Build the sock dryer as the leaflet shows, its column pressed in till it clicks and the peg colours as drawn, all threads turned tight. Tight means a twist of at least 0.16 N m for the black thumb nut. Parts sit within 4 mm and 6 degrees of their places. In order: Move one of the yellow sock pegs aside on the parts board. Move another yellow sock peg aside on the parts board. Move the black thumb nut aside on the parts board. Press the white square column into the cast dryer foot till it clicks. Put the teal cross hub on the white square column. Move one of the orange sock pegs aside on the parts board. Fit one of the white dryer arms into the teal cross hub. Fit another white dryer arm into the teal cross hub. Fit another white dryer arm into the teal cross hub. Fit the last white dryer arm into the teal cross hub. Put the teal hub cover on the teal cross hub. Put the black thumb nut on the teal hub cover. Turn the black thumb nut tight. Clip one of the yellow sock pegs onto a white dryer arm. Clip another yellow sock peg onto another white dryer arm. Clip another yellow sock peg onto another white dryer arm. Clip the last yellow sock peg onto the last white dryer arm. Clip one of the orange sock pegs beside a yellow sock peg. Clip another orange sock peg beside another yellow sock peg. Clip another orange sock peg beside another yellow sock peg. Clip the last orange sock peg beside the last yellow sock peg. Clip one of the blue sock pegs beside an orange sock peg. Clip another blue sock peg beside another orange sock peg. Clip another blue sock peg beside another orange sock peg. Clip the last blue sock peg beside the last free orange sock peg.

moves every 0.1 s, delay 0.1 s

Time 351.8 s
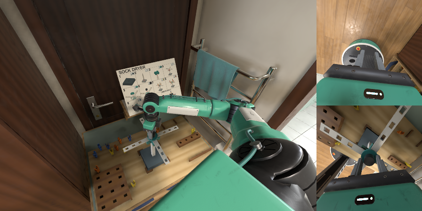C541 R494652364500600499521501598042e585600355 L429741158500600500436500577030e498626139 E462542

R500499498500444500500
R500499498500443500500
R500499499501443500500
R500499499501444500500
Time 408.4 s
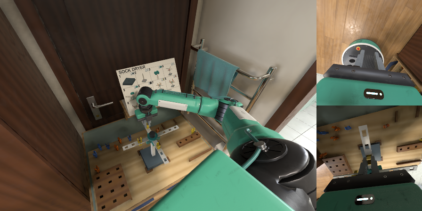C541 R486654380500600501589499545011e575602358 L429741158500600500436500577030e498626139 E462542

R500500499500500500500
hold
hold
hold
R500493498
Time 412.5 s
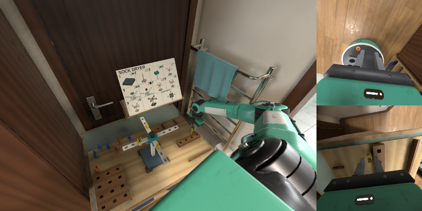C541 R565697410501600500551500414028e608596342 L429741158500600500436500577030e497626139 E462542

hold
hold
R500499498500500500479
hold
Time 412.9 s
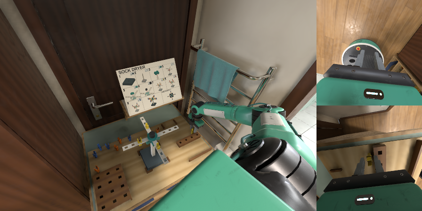C541 R565700410501600500551500414028e606598342 L429741158500600500436500577030e497626139 E462542

hold
hold
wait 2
R499494499
R499486499
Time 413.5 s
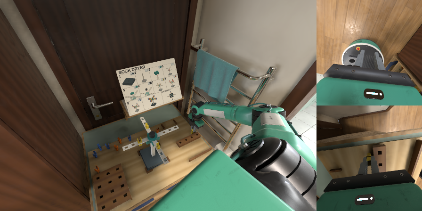C541 R565700410501600500551500414012e606598342 L429741158500600500436500577030e497626139 E462542

R498476499
R496468496
R490463492500501500500
R482462487
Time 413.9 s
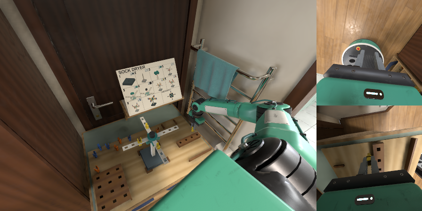C541 R564691409501600500551500414011e610593342 L429741158500600500436500577030e497626138 E462542

R475458483
R470453480500501501500
R467451478
R467451477499501500500
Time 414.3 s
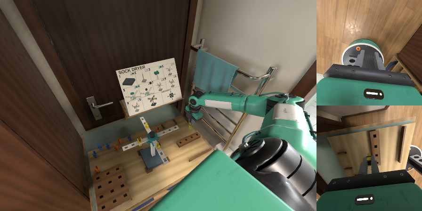C541 R555674403500600501550501413011e614584342 L429741158500600500436500577030e497626139 E462542

R467450477499501500500
R467452477499502500500
R465456477
R463461475499501500500e490502509
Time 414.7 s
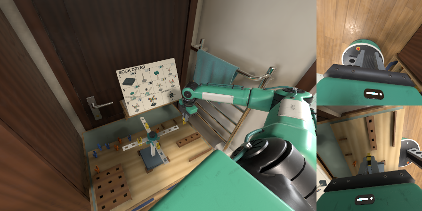C541 R543656395500600501549501413011e615579343 L429741158500600500436500577030e497626139 E462542

R459473471e484511511
R455485469500501500500
R455496469500502500500
R460500472
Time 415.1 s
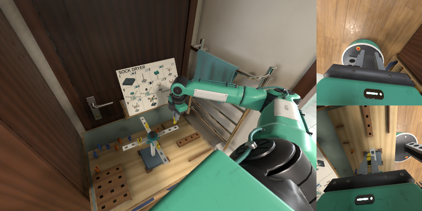C541 R524642382500600500547500412011e608584347 L429741158500600500436500577030e497626139 E462542

R471502478
R481501485
R491500493
hold
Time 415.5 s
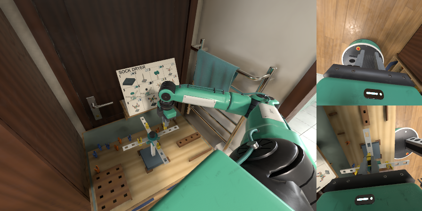C541 R511642373501600500545500411011e600592350 L429741158500600500436500577030e498626139 E462542

R500499498
hold
hold
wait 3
R501504498
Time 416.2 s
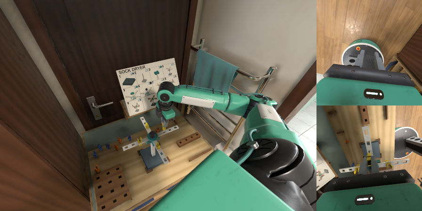C541 R510642373500600500546500411011e599592350 L429741158500600500436500577030e498626139 E462542

R501510497499501499500
R501512497
R500511499
R500514499
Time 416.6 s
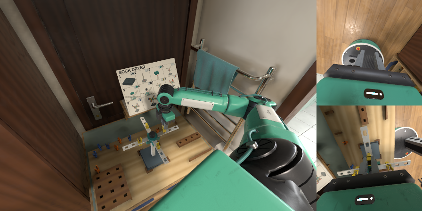C541 R511647372501600499545499411011e599594350 L429741158500600500436500577030e498626139 E462542

R500517499
R500516499
R500513499
R500507498
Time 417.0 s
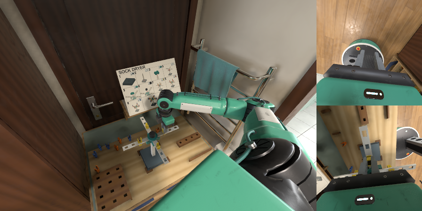C541 R510654372501600499545499411011e599596349 L429741158500600500436500577030e498626139 E462542

R500502498
hold
hold
R500501499500500499512
hold
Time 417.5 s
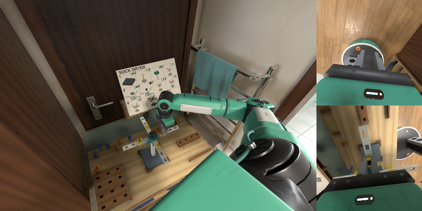C541 R510655372501600500545499411011e599597349 L429741158500600500436500577030e498626139 E462542

hold
hold
hold
hold
R499493498
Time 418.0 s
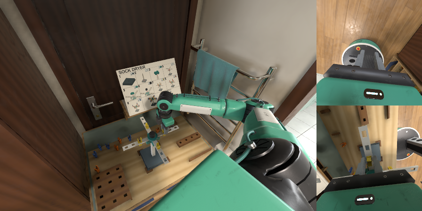C541 R511655372502600500545499411023e598597349 L429741158500600500436500577030e498626139 E462542

R499486498500499500505
R496479498
R491475496500498501500
R478477492499496501500
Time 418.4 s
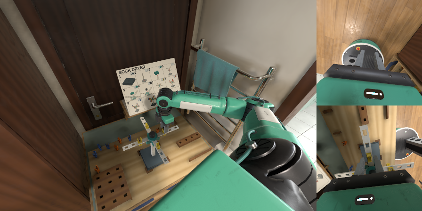C541 R509649372502600500546499411028e598596350 L429741158500600500436500577030e497626139 E462542

R465482487498493501500e468511513
R451485484497490501500e455516516
R443486481496488501500e445517516
R440488479496488502500
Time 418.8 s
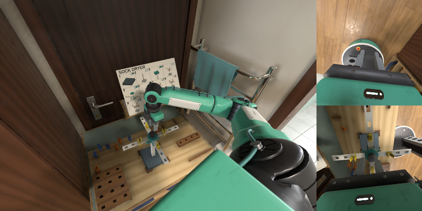C541 R493641367500600496556497417028e586599355 L429741158500600500436500577030e498626139 E462542

R441493479497488502500
R445506480497488502500
R449519482497488503500
R453531483497488503500
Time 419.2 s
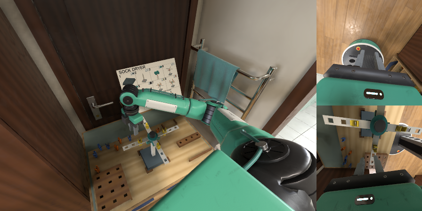C541 R469642359499600490570494429028e562607358 L429741158500600500436500577030e498626139 E462542

R455538484497488503500
R455542484497488504500
R455542484497488504500
R456543484497488504500e462513487
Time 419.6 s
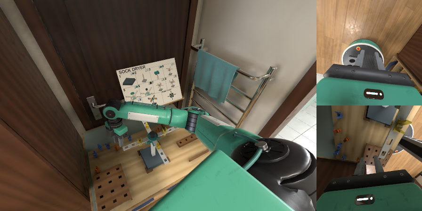C541 R449659352497599484582494443028e544615354 L429741158500600500436500577030e498626139 E462542

R456543484498488504500e461511485
R456543485498488505500e459511482
R456542485497489505500e458510480
R459540486498490505500e458508479
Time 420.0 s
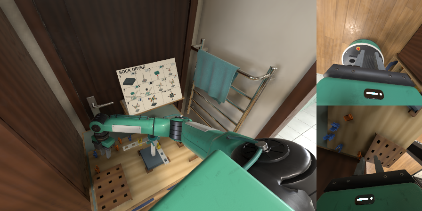C541 R429677346495598479591496459028e526620348 L430741158500600500436500577030e498626139 E462542

R464535487499491504500
R474525491499493504500
R484515495499495503500
R495507499
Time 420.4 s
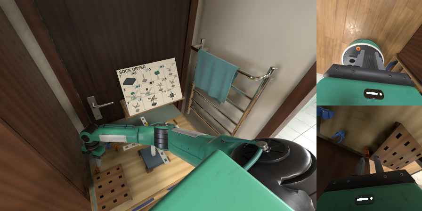C541 R416690341493597475596499471028e510622339 L430741158500600500436500577030e499626139 E462542

R500502500
hold
hold
hold
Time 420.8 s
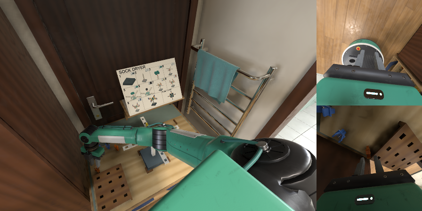C541 R414691341493597475596500472028e508622338 L430741158500600500436500577030e498626139 E462542

hold
hold
R502499501
hold
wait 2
